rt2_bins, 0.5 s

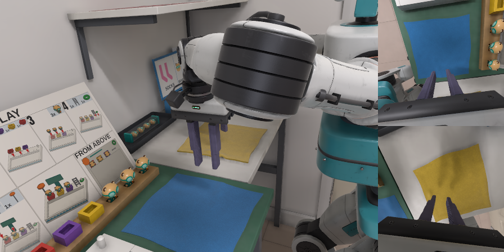R 435 -6 68, -1 2 -100, -45 -89 -1, 34. L 364 248 106, 0 -9 -100, 100 1 0, 33. Base. Camera 110 786 459, 44 -80 -40, -89 -45 -8

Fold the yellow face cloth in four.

0 128 86 128 131 131 56 187 144 81 119 128 128 128 189 128 128 128
